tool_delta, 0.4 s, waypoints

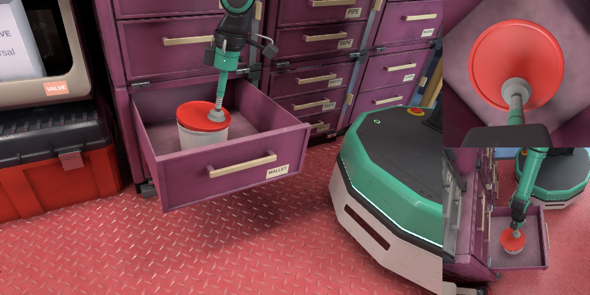R -7 336 610, -15 99 2, 20 1 98, 0. Camera 440, 1 57 82, 100 -2 0

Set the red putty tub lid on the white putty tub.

R507498505501499500500
